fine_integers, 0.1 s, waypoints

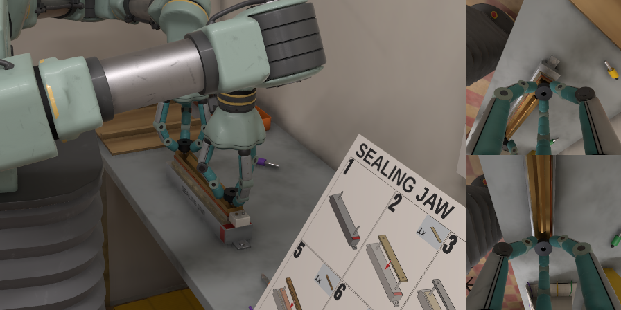R 430 87 81, 0 0 -100, 93 -36 0, 25, tips 0 -20 148, 18 10 148, -17 12 148. L 390 283 82, 0 0 -100, 27 96 0, 25, tips 0 21 148, 17 -10 147, -19 -10 148. Base. Camera 132 -972 688, 24 86 -44, 97 -25 4
43027,8726,8054,25940,17707,26,2454,0,-1975,14803,1767,974,14822,-1735,1162,14822,38966,28267,8179,4265,31086,-32,2541,0,2074,14780,1717,-1033,14698,-1883,-1003,14779,0,0,0

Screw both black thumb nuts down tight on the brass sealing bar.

43126,8767,7965,29117,11935,99,944,0,-1341,14343,892,517,14211,-911,440,14221,38958,28238,8146,10671,29514,-65,935,0,1328,14323,1059,-595,14248,-886,-548,14167,47,-22,-4
